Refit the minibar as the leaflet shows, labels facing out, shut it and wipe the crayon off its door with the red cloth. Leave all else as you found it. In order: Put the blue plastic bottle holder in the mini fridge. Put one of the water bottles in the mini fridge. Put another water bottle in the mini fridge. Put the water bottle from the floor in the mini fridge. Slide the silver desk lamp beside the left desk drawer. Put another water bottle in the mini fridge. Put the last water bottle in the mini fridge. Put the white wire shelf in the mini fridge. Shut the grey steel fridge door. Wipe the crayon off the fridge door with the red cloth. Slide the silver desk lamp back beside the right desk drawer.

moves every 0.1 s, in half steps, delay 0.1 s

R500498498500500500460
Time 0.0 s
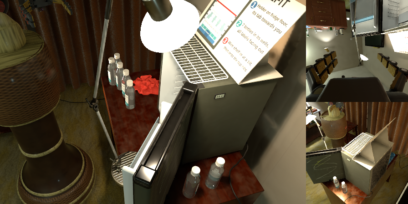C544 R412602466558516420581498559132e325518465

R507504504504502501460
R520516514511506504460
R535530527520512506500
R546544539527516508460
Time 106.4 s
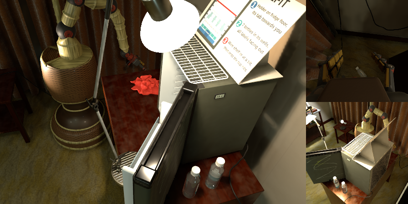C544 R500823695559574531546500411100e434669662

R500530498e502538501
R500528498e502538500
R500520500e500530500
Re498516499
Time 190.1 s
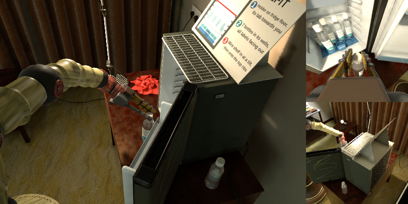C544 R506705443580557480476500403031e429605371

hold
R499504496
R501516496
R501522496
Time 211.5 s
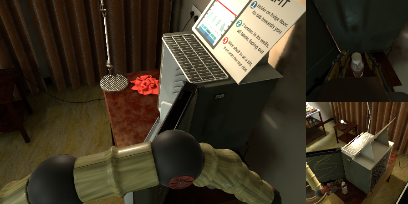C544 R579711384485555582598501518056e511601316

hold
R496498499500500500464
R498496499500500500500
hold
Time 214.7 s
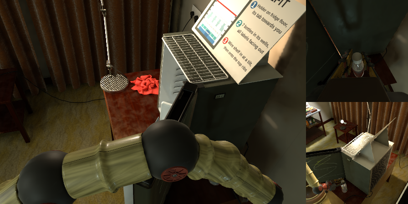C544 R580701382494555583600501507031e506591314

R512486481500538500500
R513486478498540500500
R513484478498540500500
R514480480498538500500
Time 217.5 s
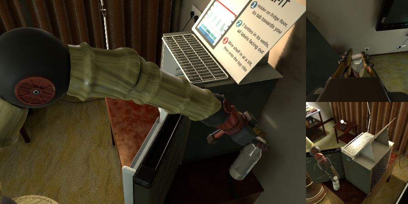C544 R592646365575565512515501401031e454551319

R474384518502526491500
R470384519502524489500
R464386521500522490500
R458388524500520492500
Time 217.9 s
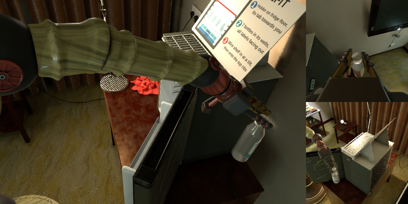C544 R586624369580560498497501400031e444547319

R455392529500518492500
R452394532501518494500
R449398535499518494500
R443400538499518496500
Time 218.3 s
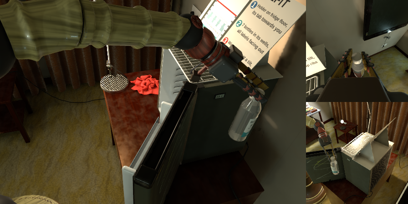C544 R576603376581557487484501401031e438544320

R437406539500516498500
R434410542501514498500
R430418543500514498500
R424426544500516498500
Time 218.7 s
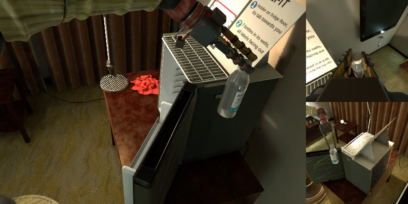C544 R563586385580556478473501404031e434542323

R419434548500516498500
R415444551502516500500
R410456554500514500500
R407468552500514500500
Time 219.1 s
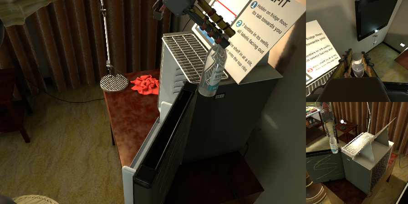C544 R545576396577556470463501407031e432542329

R404486553500516498500
R403504551500516498500
R405526551500516500500
R410540546500516500500
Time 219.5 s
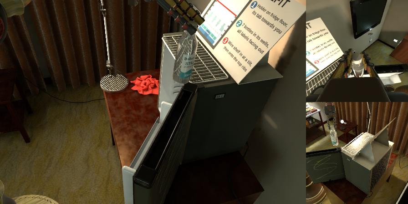C544 R528575406575555463454502411031e430543335

R415556540500516500500
R422568535500516500500
R429580531498514500500
R436586527498514500500
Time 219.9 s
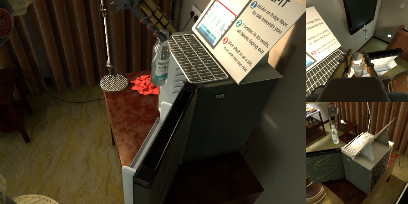C544 R509590415570555454444502417031e427548346

R444594523500514500500
R451598520500516500500
R456602514500516500500
R461604511500514502500
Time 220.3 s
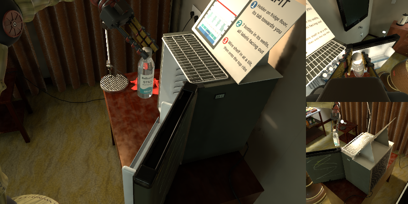C544 R499611420565555447436502423031e427554356

R467604508500514502500
R471604507500514500500
R477606505500516500500
R481608505500516500500
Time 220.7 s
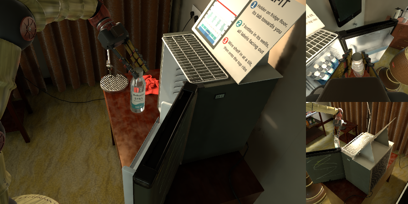C544 R493633423559555441428502430030e427562365

R486608501500516502500
R487608499500516500500
R491608498500516500500
R494608499502516500500
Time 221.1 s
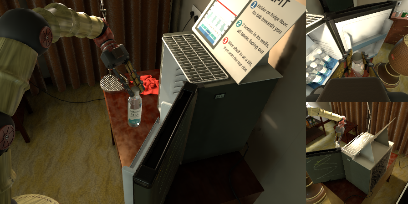C544 R490654424553554435422501438030e430570373

R498608499502516500500
R501610496500516500500
R505610495500518502500
R507608494500518500500
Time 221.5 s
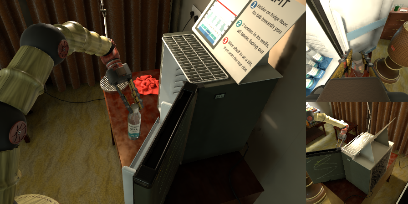C544 R491680424543554428414501449030e435587386

R507604494502518500500
R507598494502516500500
R507578496502514500500
R505556495500510500500
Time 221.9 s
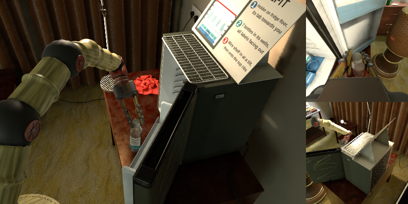C544 R492701423534554423408502460030e441602393

R501526496
R499506496
hold
hold
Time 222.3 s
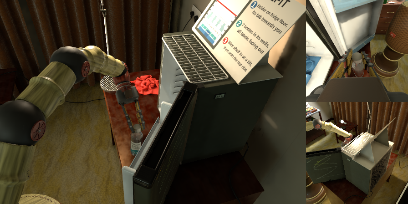C544 R493705423533554423408502462030e442605394

hold
hold
R501496498
R503496495
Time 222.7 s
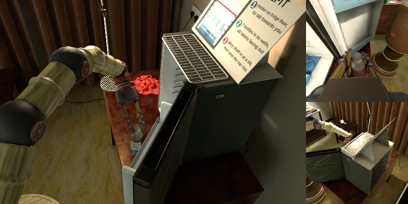C544 R493705423533554423408502462030e442605394

hold
R501494496
hold
hold
R498506500500506500500
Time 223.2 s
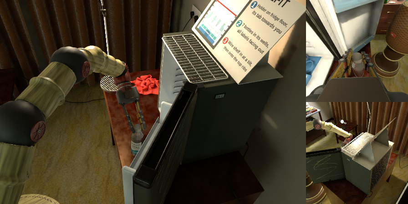C544 R493706423533554423408502462030e442605394

R498516500498510500500
R499522502498510500500
R499518502498508500500
R498508500
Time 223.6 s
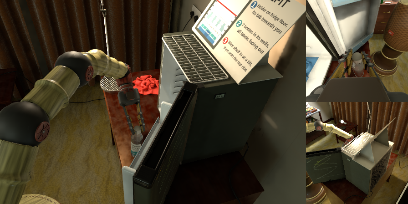C544 R493710424528554420405501468030e445612397

hold
hold
hold
R499498496500500500525
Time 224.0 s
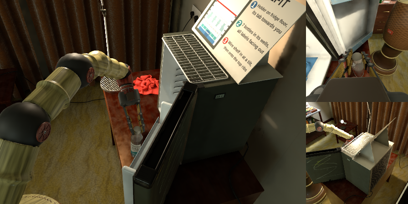C544 R493710424527554420405501468030e445612397

hold
Re501534498
hold
Re502532500
hold
